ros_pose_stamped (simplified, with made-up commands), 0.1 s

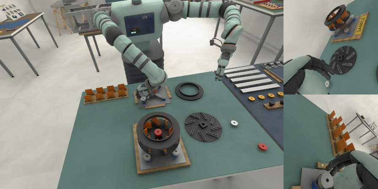R 473 -59 44, 0 0 -100, -63 -77 0, 37, tips 13 15 105, 20 64 105, 5 64 105. L 531 332 172, -1 0 -100, -86 51 0, 48, tips 12 -9 104, 20 -69 105, 5 -69 106. Base. Camera 1098 -89 644, -74 3 -67, 13 99 -10
right_pose: {position: {x: 0.4734, y: -0.0587, z: 0.0443}, orientation: {x: -0.942, y: 0.336, z: 0.000, w: 0.002}}
right_gripper: {position: 0.0367}
right_thumb: {thumb_x: 0.0130, thumb_y: 0.0147, thumb_z: 0.1046}
right_index: {index_x: 0.0205, index_y: 0.0639, index_z: 0.1054}
right_middle: {middle_x: 0.0052, middle_y: 0.0639, middle_z: 0.1055}
left_pose: {position: {x: 0.5311, y: 0.3322, z: 0.1722}, orientation: {x: 0.496, y: -0.868, z: -0.001, w: 0.002}}
left_gripper: {position: 0.0475}
left_thumb: {thumb_x: 0.0124, thumb_y: -0.0090, thumb_z: 0.1043}
left_index: {index_x: 0.0203, index_y: -0.0690, index_z: 0.1055}
left_middle: {middle_x: 0.0050, middle_y: -0.0692, middle_z: 0.1057}
base: {forward: 0.0000, left: 0.0000, turn_left: 0.000}

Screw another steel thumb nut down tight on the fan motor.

right_pose: {position: {x: 0.4731, y: -0.0584, z: 0.0447}, orientation: {x: -0.994, y: 0.111, z: 0.001, w: 0.001}}
right_gripper: {position: 0.0370}
right_thumb: {thumb_x: 0.0136, thumb_y: 0.0144, thumb_z: 0.1046}
right_index: {index_x: 0.0205, index_y: 0.0640, index_z: 0.1054}
right_middle: {middle_x: 0.0052, middle_y: 0.0644, middle_z: 0.1054}
left_pose: {position: {x: 0.5310, y: 0.3323, z: 0.1721}, orientation: {x: 0.496, y: -0.868, z: -0.001, w: 0.002}}
left_gripper: {position: 0.0478}
left_thumb: {thumb_x: 0.0125, thumb_y: -0.0091, thumb_z: 0.1044}
left_index: {index_x: 0.0199, index_y: -0.0695, index_z: 0.1054}
left_middle: {middle_x: 0.0049, middle_y: -0.0697, middle_z: 0.1057}
base: {forward: 0.0000, left: 0.0001, turn_left: 0.000}
